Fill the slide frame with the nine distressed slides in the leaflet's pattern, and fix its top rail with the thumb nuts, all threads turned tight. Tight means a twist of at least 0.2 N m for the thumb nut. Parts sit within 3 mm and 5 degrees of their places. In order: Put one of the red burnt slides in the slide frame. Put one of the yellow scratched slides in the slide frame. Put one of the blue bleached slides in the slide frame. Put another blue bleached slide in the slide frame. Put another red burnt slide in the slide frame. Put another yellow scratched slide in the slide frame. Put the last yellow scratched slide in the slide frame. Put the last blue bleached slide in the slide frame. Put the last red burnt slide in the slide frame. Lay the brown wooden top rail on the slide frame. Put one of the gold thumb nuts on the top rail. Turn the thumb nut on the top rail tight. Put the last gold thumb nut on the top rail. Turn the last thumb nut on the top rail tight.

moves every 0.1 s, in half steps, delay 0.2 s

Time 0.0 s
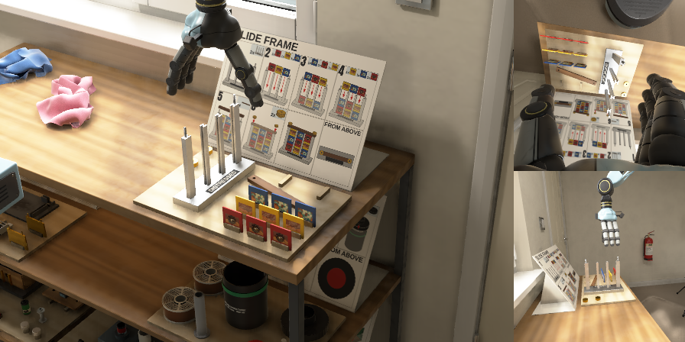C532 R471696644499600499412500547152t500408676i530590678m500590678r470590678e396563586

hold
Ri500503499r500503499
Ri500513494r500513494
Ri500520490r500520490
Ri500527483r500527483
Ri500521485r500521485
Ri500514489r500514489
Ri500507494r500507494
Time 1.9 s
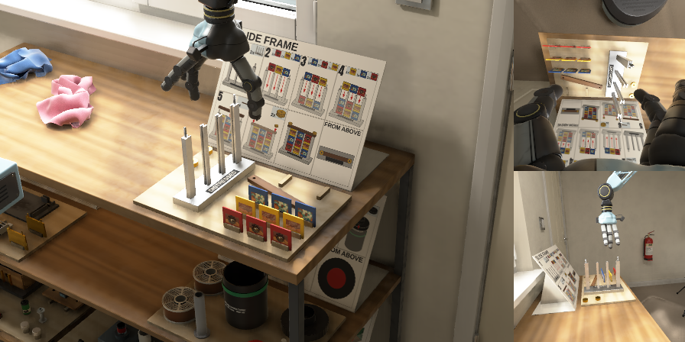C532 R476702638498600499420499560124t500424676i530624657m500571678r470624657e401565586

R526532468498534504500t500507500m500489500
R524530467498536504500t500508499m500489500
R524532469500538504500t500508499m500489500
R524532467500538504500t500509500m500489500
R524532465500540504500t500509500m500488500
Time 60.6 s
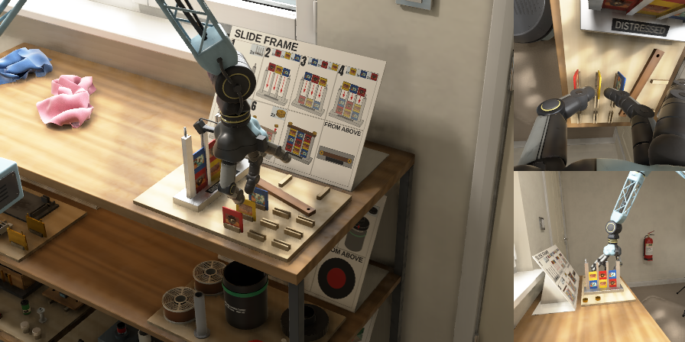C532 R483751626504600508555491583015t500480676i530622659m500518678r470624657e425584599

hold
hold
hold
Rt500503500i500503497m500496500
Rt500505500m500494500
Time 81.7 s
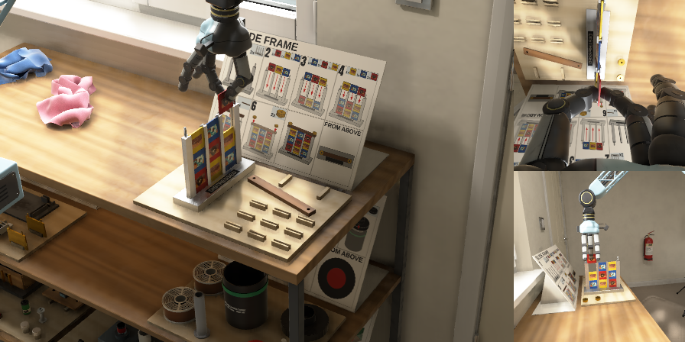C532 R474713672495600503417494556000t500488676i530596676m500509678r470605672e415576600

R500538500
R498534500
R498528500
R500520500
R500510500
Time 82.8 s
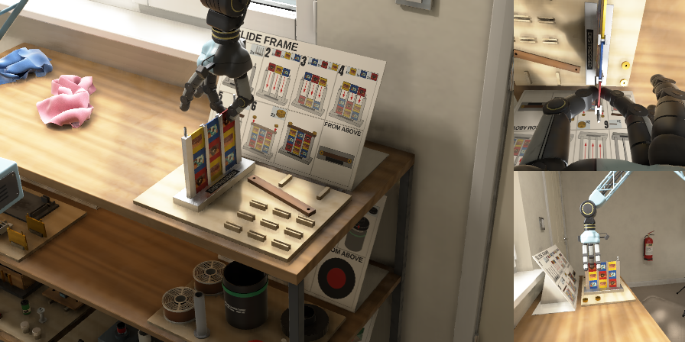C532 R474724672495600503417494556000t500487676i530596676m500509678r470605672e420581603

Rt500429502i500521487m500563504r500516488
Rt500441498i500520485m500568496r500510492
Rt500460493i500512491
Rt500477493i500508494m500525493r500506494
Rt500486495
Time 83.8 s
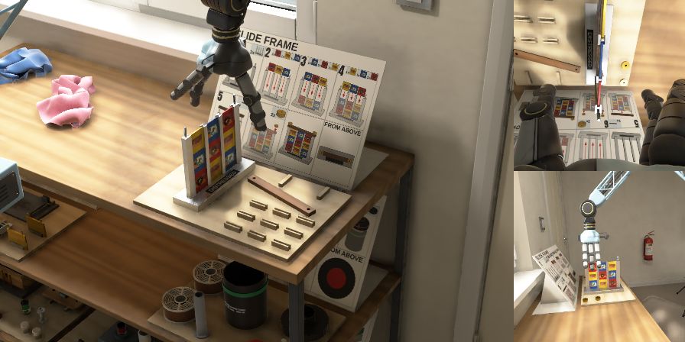C532 R474723672495600503417494556151t500412677i530623659m500586678r470624657e419580602

R508446493500486500500t500510500m500490500
R519442483500480500500t500508500m500490500
R534452470500474500500t500507500m500490500
R544474461498470500500t500506500m500489500
R553494455498466500500t500506500m500489500
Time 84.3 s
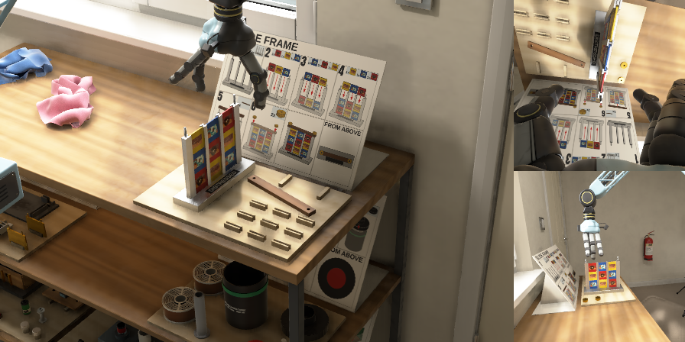C532 R478709668495600503410495543121t500425677i530623659m500570678r470624657e416576596

R553508453500464500500t500507500m500489500
R551520453500462500500t500508499m500489500
R549534457500462500500t500508499m500489500
R544546463500460498500t500509499m500488497
R536554468500458498500t500509500m500488492
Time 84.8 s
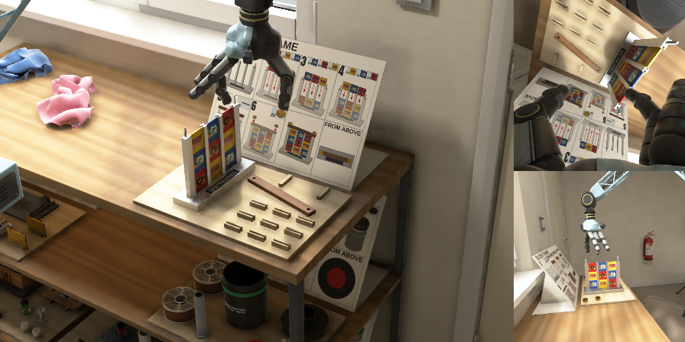C532 R492712656494600501401494509094t500435676i530623659m500553678r470624657e424582588

R530558472500458498500t500509500m500489487
R525564480500460498500t500509500m500490485
R519568483500460498500t500509500m500491490
R515570485500460498500t500510495m500491495
R513572489500462498500t500511490m500497499
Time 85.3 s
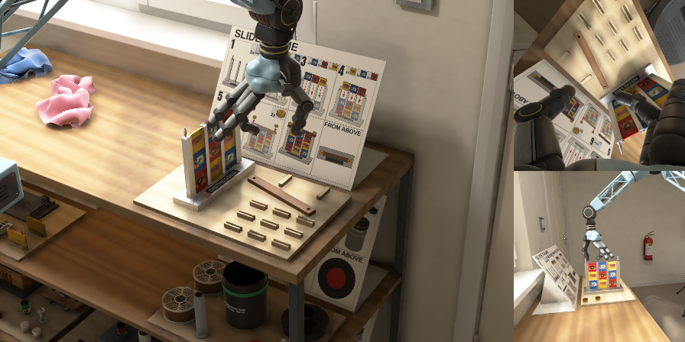C532 R500728649495600499405495470063t500447676i530623659m500534661r470624657e436593584

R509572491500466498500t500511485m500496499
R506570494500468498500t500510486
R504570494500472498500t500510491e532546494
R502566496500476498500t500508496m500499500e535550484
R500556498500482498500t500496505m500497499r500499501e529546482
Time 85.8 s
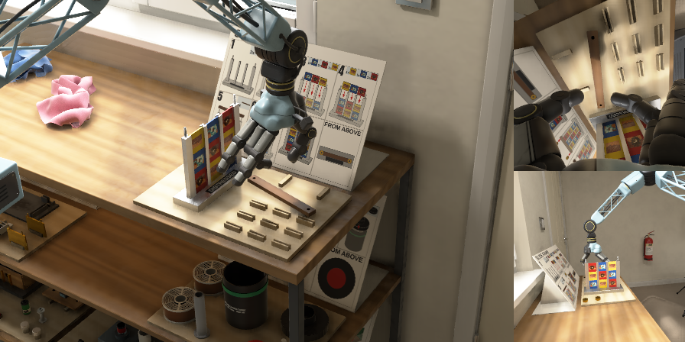C532 R503748647496600498420495441040t500465658i530623659m500528660r470624657e446605582

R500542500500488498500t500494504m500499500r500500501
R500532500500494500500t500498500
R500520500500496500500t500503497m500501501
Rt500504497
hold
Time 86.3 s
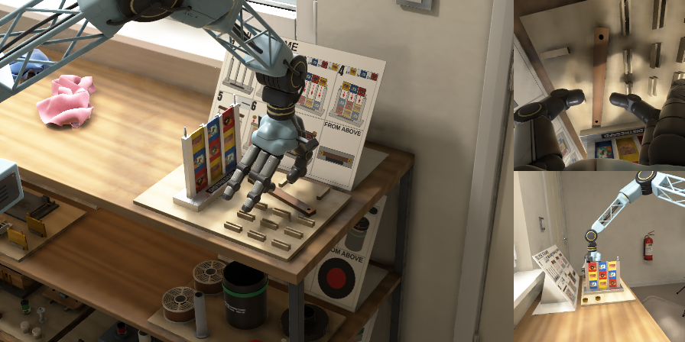C532 R503759646497600497427496432039t500465659i530623659m500527660r470625657e451614580

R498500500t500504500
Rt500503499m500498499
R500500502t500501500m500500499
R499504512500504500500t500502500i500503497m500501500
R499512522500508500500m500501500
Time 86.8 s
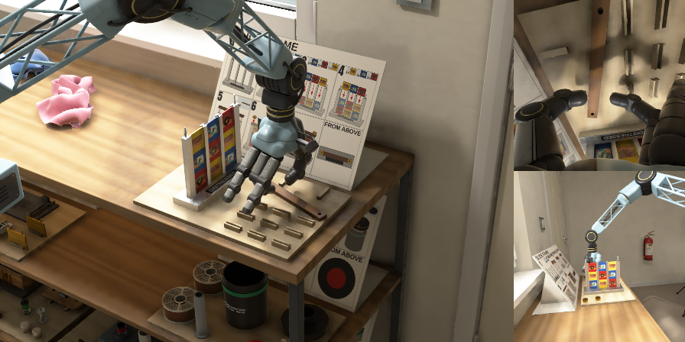C532 R503759646497600497427496432034t500469658i530623659m500527660r470624657e451614581

R499520518
R500524506
R500516498
hold
Ri500502498
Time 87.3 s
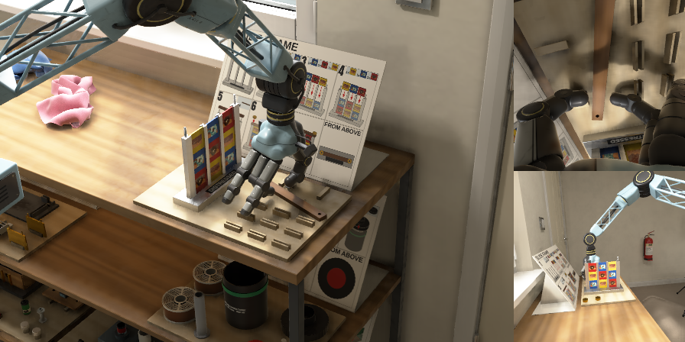C532 R503764649497600497425496435034t500470658i530623659m500527660r470624657e453617584

hold
Rt500501500m500499501
Rt500505500m500496501
Rm500495500
Rm500495500
Rt500503500m500495500
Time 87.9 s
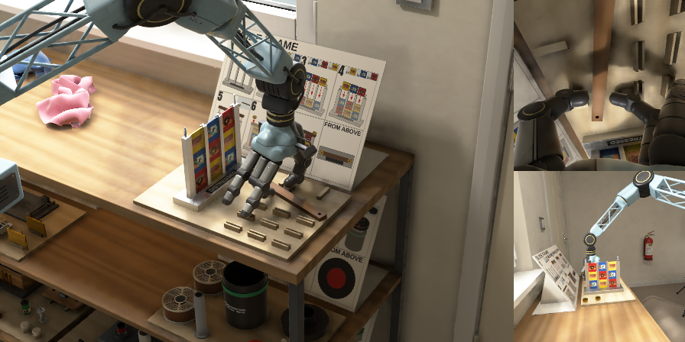C532 R503764649497600497425496434028t500473658i530622659m500524660r470624657e452617584

Rt500503500m500495500
Rt500503500m500495500
Rt500504500m500495500
Rt500504500m500495500
Rt500500499m500499499
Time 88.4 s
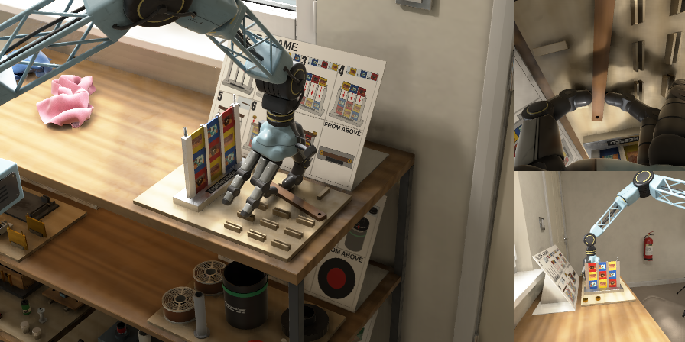C532 R503764649497600497425496434016t500478659i530622659m500517661r470624657e452617584

Rt500501498i500501499m500496497
Rt500502498i500499501m500495497r500497503
Rt500503498i500497502m500494498r500495504
R500496500i500496503m500495499r500494505
R500492500r500495504
R500482500i500493505r500494505
R500470500t500504498i500492506m500494497r500494505
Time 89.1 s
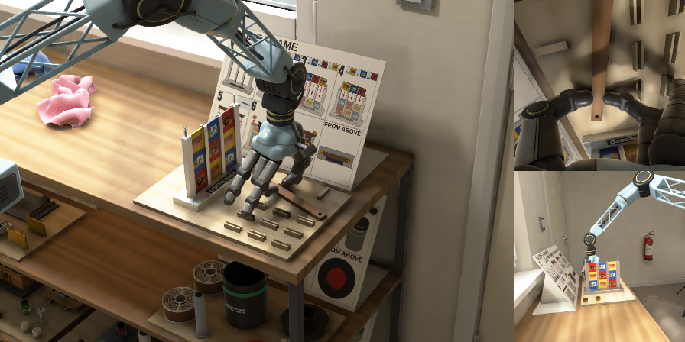C532 R503763649497600497425496434014t500478658i530619662m500516660r470618662e452616584

R500454500500508500500t500505498i500492506m500493496r500495504
R498440500500516500500i500492505m500492496r500498501
R498422502500524500500t500506498i500493504m500491496r500499501
R494408502500532500500t500506497i500494504m500490495r500498501
R492398502500542500500t500507497i500492504m500489495r500495504
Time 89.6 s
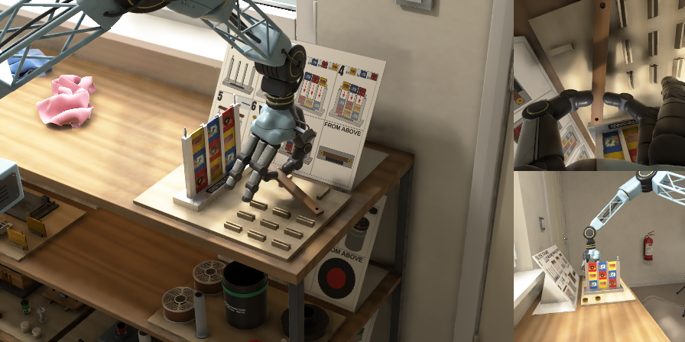C532 R503749649497600498418496443014t500478658i530607670m500516660r470612667e447607582

R488394503500548502500
R482394505500552502500i500494503r500495503
R478398507500554500500i500495502r500498501
R467402508500554500500i500496502r500498501
R457408509500554502500r500497502
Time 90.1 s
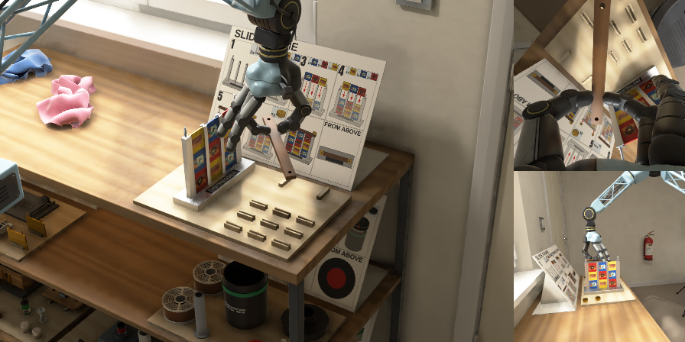C532 R499721650497600499401497486014t500478659i530598675m500515661r470606671e432589583

R439420512500554502500
R423438519500554502500
R412468523500548502500
R415500521500542502500
R437532514500534502500i500499500r500501499
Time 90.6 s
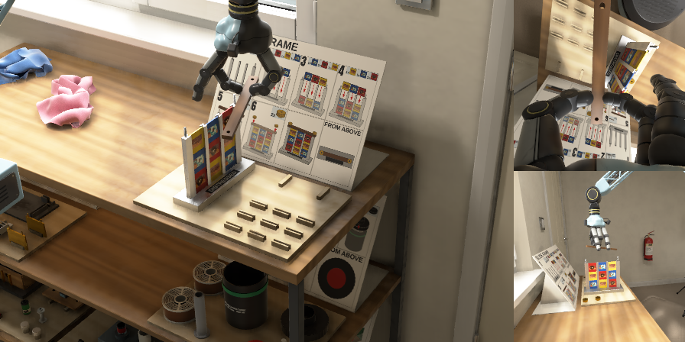C532 R481703655497600501406497535014t500478659i530595676m500515661r470603673e412572586

R465550508500524502500
R486550501500514502500r500500499
R496536500500508502500m500489494r500498501
R496516500500506500500r500496502
R498502500500504500500r500495503
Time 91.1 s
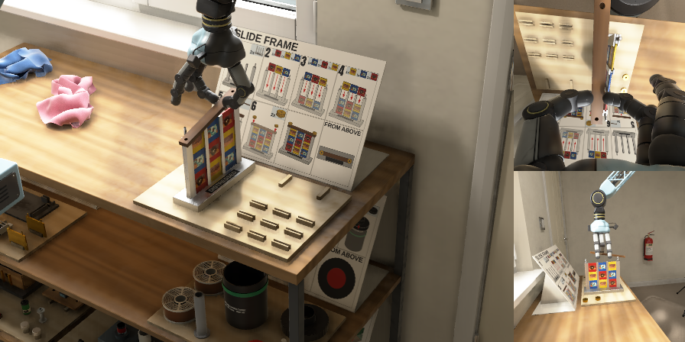C532 R471713657497600502416496554014t500478659i530594676m500515661r470603673e411572590

hold
hold
R500500502
hold
hold
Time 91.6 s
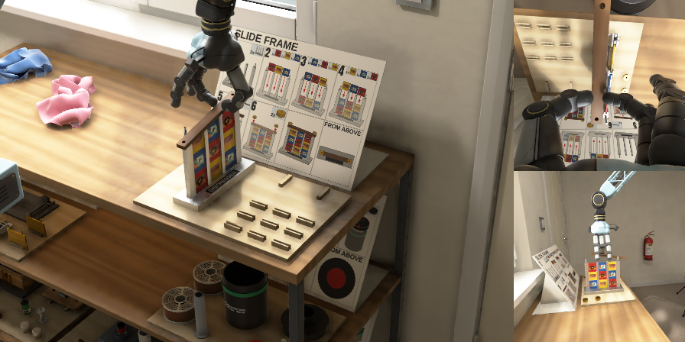C532 R471713657497600502417496556014t500478659i530594676m500515661r470598676e411572591

R502500504498500502500e510506501
R505500510494500504500e518512507
R511500519492500507500e525520520
R513498525489500509500e530526528
R512498527487500509500
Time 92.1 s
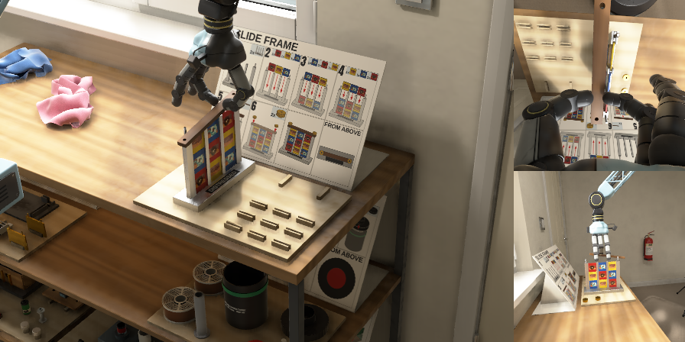C532 R472713659494600498417496556014t500478659i530594676m500515661r470598676e414574593

R514500525487500509500
R511500523489500509500
R509500517492500505500
R505498510494500504500
R504498506
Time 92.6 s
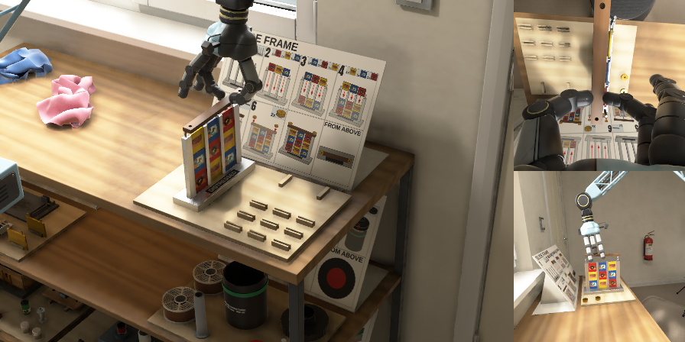C532 R475713665486598488418495556014t500478659i530594676m500515661r470598676e421582600

R502500502
hold
hold
hold
R492500507498500496500
R481498513496500494500
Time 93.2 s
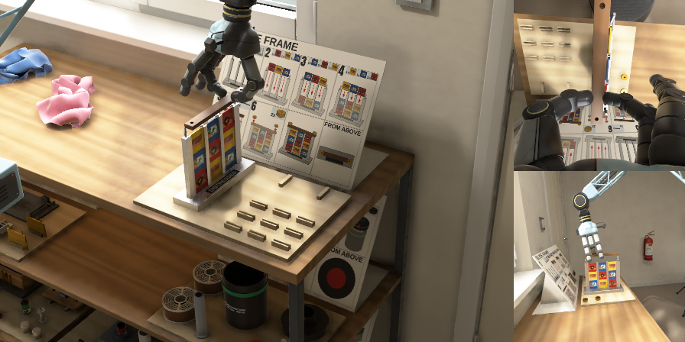C532 R476713666485598487418495556014t500478659i530594676m500515661r470598676e422583601

R477500515496498496500
R483502511
R492506505
R494504504
R496504502
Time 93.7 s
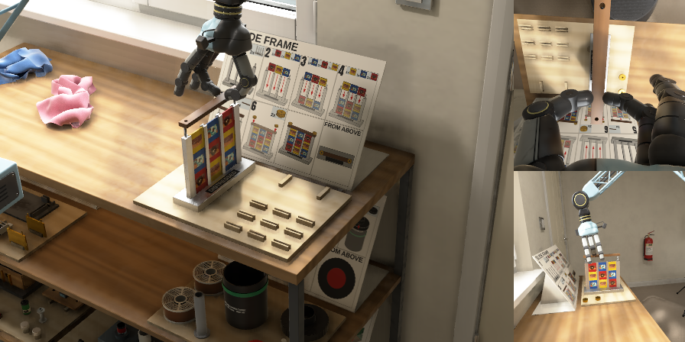C532 R472713668488598485417498556014t500478659i530594676m500515661r470598676e420581604

R500504500
R500506498
R500508500
R500510500
R500514500
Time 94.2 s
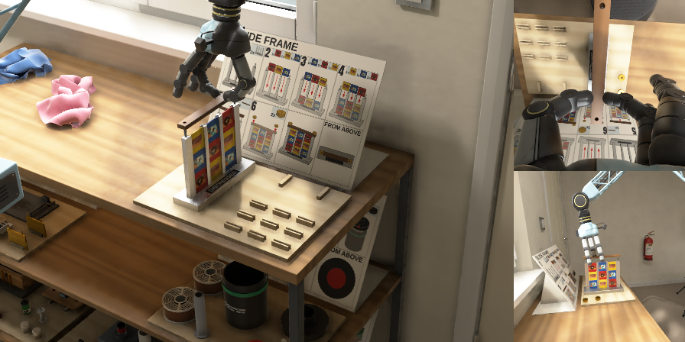C532 R471715669488598485417498556014t500478659i530594676m500515661r470598676e420582605

R500516500
R500518500
R500518500
R498514500
R498508500
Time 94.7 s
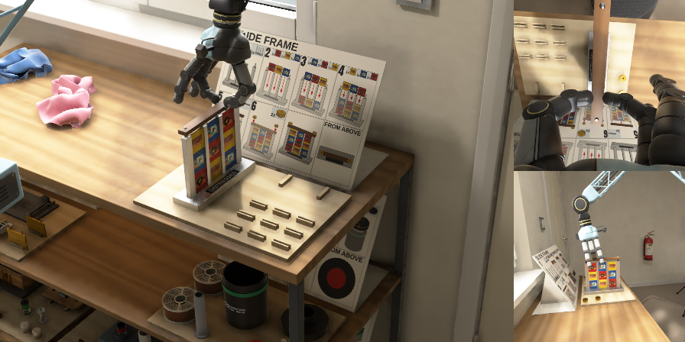C532 R472719669488598485417498556014t500478659i530594676m500515661r470598676e422584606

hold
hold
hold
Rt500504500i500502499m500492497r500502498
Rt500491511i500510496m500509511r500509495
Rt500464521i500520489m500541521r500515491
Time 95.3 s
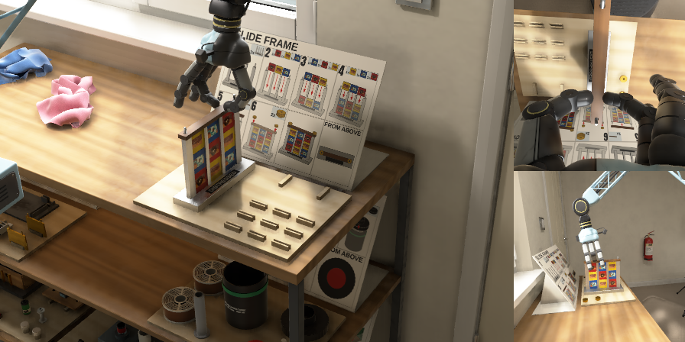C532 R471721669488598485417498556013t500478659i530594676m500515661r470598676e422584606

Rt500438517i500522487m500562518r500518488
Rt500445508i500518488m500558506r500515489
Rt500462498i500512490r500513489
Rt500481495m500518496
Rt500491497i500505496m500509498r500505496
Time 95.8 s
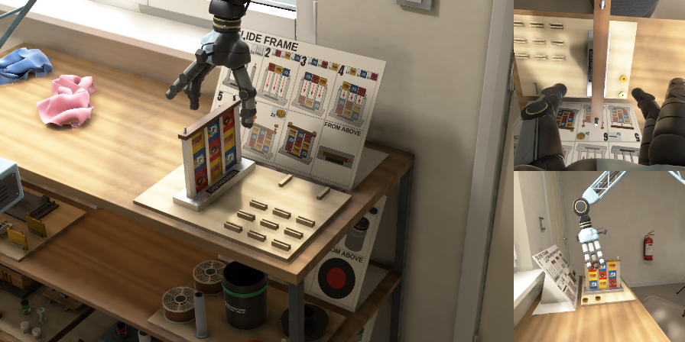C532 R471721669488598485417498556141t500417679i530621661m500581680r470620661e422584606

Rt500496499
R500494500t500501499i500505496m500497499
R500482500t500506500m500491500
R500470500t500508499m500489499
R500460502t500509499m500490499
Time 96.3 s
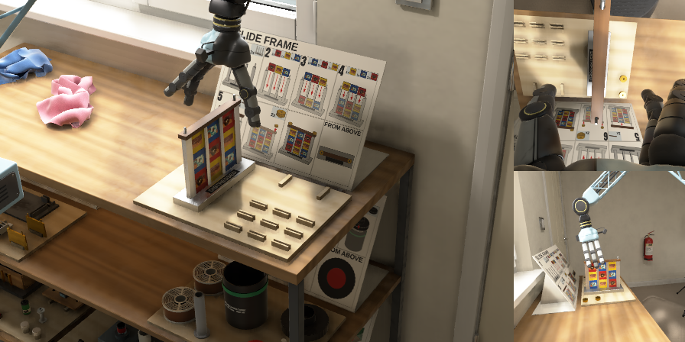C532 R471719669488598485417498556149t500412677i530624658m500585678r470625657e422583606

R499452510502496498500t500509499m500490499
R499450524502492498500t500508500m500490500
R496462540502490498500t500507500m500490501
R493484556502490498500t500507500m500489501
R490504564502490498500t500507499m500489500
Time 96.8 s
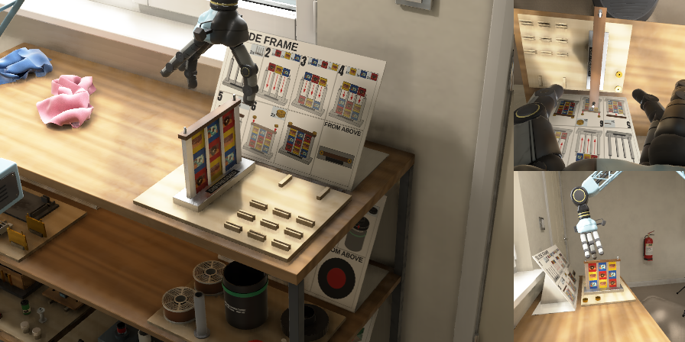C532 R471707674490599486414499552120t500425676i530625657m500568678r470625657e417580605

R490516566504488496500t500508500m500489500
R490526562504486496500t500508500m500489500
R492530558506486496500t500509500m500489500
R491538552506486498500t500509500m500489500
R489544545506484496500t500509500m500489500
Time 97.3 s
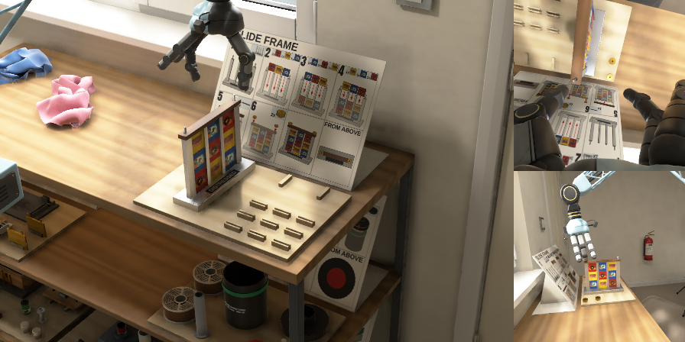C532 R469712691494599488409499541092t500435676i530625657m500551678r470625657e420585614

R486552537506484496500t500509500m500488500
R485558523508484496500t500510500m500488500
R481560511508482496500t500509500m500488500
R480562499508482496500t500510500m500495500
R478562493506484498500t500510500m500495500
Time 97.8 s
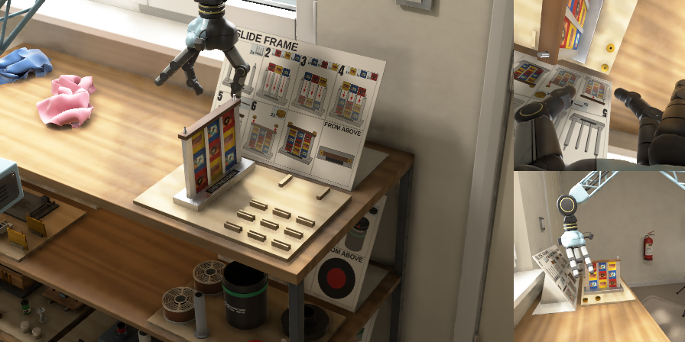C532 R465727699497600493404499526062t500448676i530625657m500534678r470625657e424591620

R479562487506486498500t500511500
R481560485506488498500t500512500
R483558485506488498500t500512500
R489554489504490498500t500502499i500499501m500495499r500499501e518520499
R494546494502492498500t500501500i500499500m500499500r500499500e518522503
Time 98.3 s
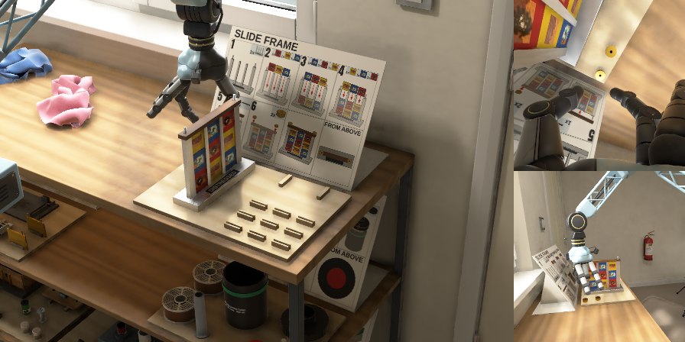C532 R460743696500600498401500513042t500463676i530625657m500529678r470625657e427595620

R496536496502496500500t500503500i500500499r500500499e514518505
R498528498502498500500t500504499i500500499m500498499r500501500
R500518498t500507498i500497503m500492497r500498502
R500508500t500502500i500501500m500502500r500501500
Rt500501500m500504501
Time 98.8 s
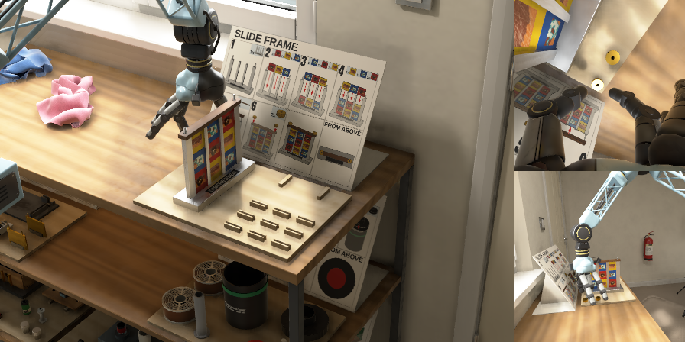C532 R459753695500600500400500509033t500468675i530623657m500525677r470624657e430600622

Rt500500501r500501499
hold
R502504500
R504514500
R504524500
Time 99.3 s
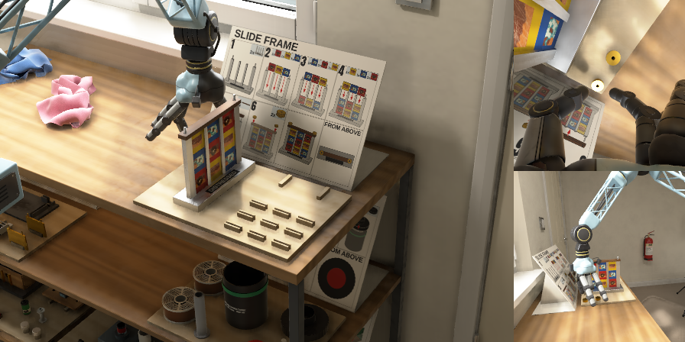C532 R459753695500600500400500509035t500469676i530625657m500528678r470624657e431600622

R504528500
R502526500
R500522500
R498512500
R498504500
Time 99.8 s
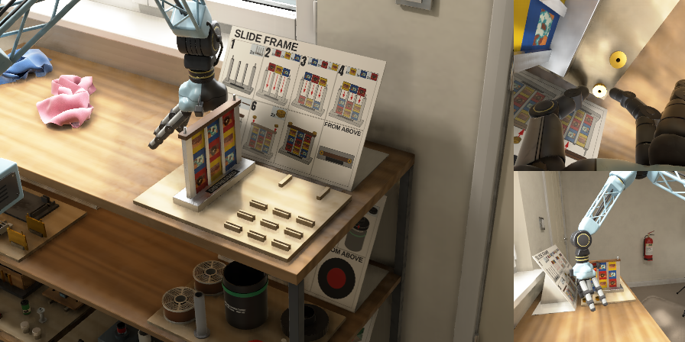C532 R460760696500600500400500509035t500469676i530625657m500528678r470625657e433604624

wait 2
Rt500503500m500497500
Rt500505500m500496500
hold
Rt500506500m500496500
R498504500m500496500
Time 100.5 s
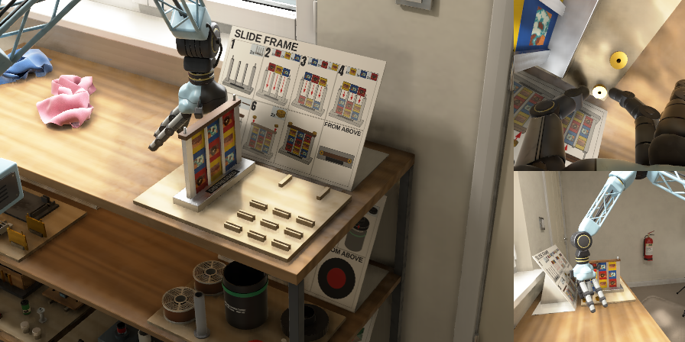C532 R460760696501600500400501509031t500470676i530625657m500525678r470625657e433604625

Rt500506499m500496500
Rt500507499m500496500
Rm500495500
hold
Rt500506499m500501500
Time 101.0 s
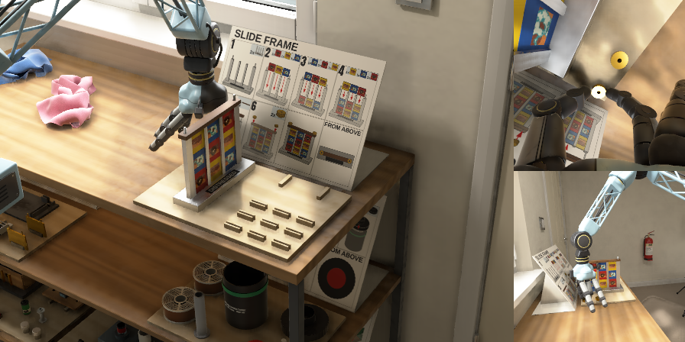C532 R460760696501600500400501509023t500474676i530625657m500520678r470625657e432604625

Rt500503499m500497499r500499501
Rt500506498i500497503m500492497r500495504
Rt500508497i500492506m500487495r500493506
Rt500509497i500492507m500489496r500492506
R498500500i500492506r500492506
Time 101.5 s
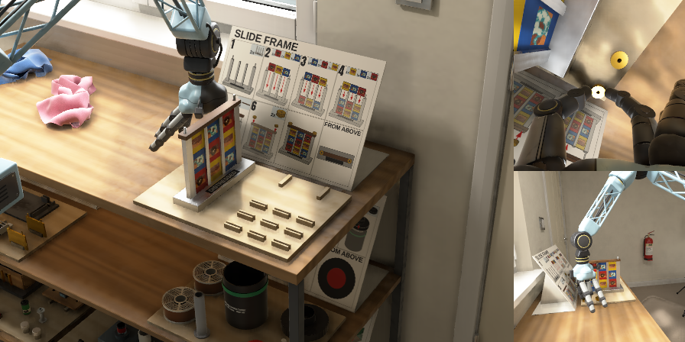C532 R460760696501600500400501509020t500475676i530621660m500518677r470621660e432604625

R498494500i500492506r500492506
R498482500i500492506r500492505
R500470498i500492505r500492505
R500454498500496500500i500493505r500492505
R500436498500490500500r500492505
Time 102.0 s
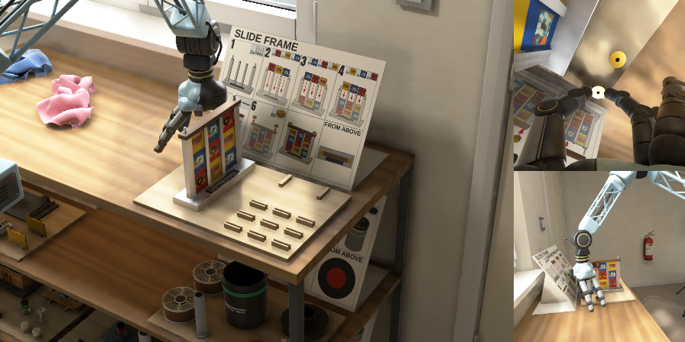C532 R460757695500600500400500509019t500476676i530609669m500518677r470608669e432602623

R504418498500482500500i500496502r500492504
R508404495500474502500i500502499r500492504
R515398489500470502500i500502498r500493503
R521398481500466500500i500499500r500496502
R530402476500466500500
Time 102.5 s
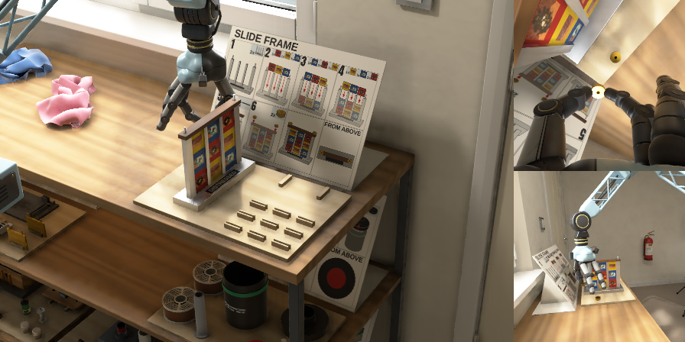C532 R462734694500600500400500490019t500476676i530606671m500518677r470597675e427591612

R540410466498466502500i500495503
R546424461498470502500i500495503
R551444459500478500500
R544462465500484500500
R534478472500490500500
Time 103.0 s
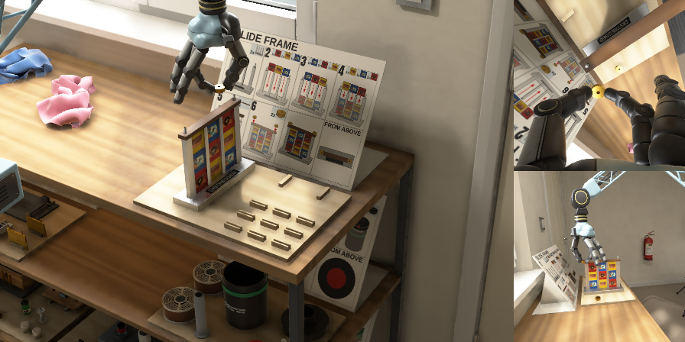C532 R472712685500600500407500462019t500476676i530600675m500518677r470595676e425584597

R521490483
R508498493
R502502500
hold
hold
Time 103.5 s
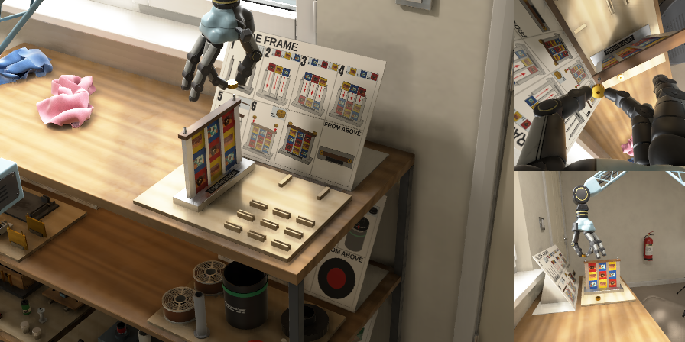C532 R477709681500600500409500458019t500476676i530599675m500518677r470595676e426584593

hold
R502504494498498500500
R503506488496498500500
R505506486496500500500
R503506490
R502506494
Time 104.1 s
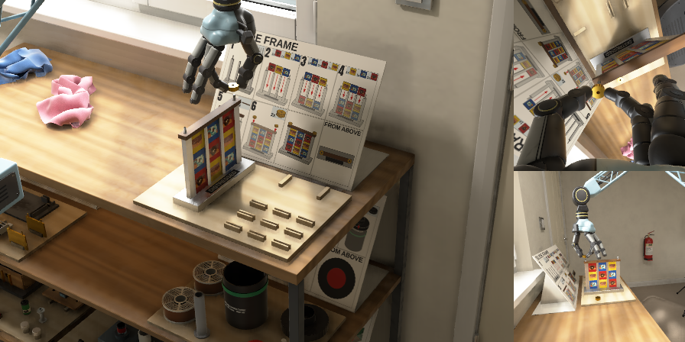C532 R478710679500600498409500458019t500476676i530599675m500518677r470595676e426584594

R500506498
R500506500
R500506500
R500508500
R500510500
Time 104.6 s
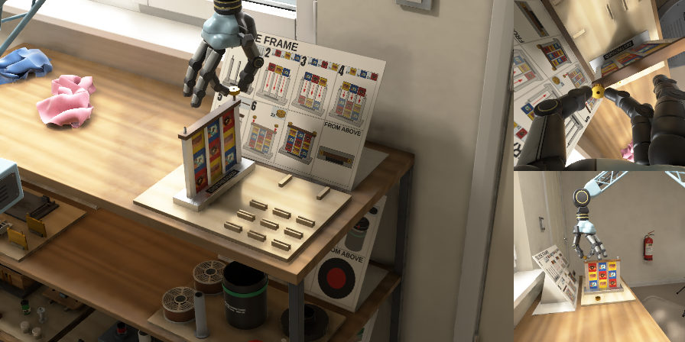C532 R478712678500600498409500458019t500476676i530599675m500518677r470595676e427585594

R500508500
R500506498
R500506498
hold
R500502500
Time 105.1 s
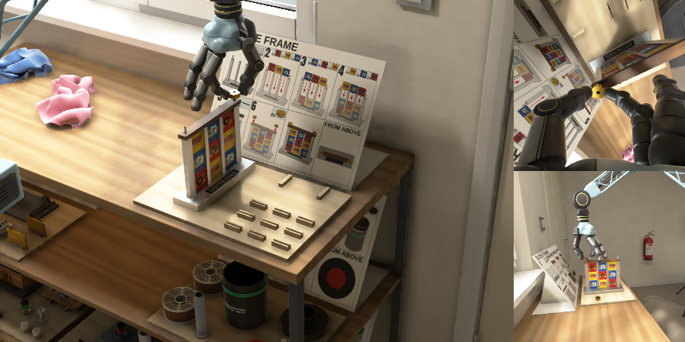C532 R478714678500600498409500458019t500476676i530599675m500518677r470595676e428586594

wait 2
R500500500500528500500
R500500502500558500500
R500500502500578500500
R500500502500588500500
R502500502500594500500
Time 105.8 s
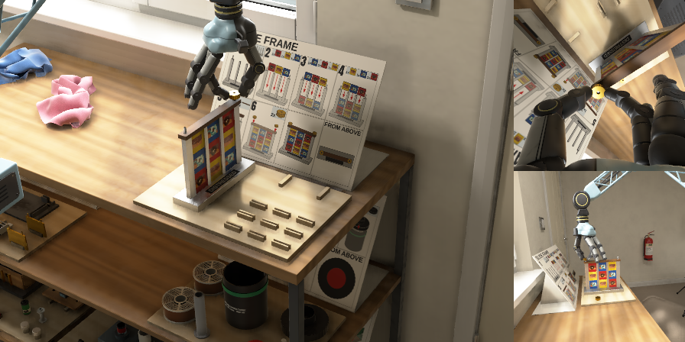C532 R478715678500600498401500485019t500476676i530599675m500518677r470595676e425584598

R502500502500596500500e480490525
R502500502500598500500
R502500502502598500500
R502498502502596500500
R502498502500596500500
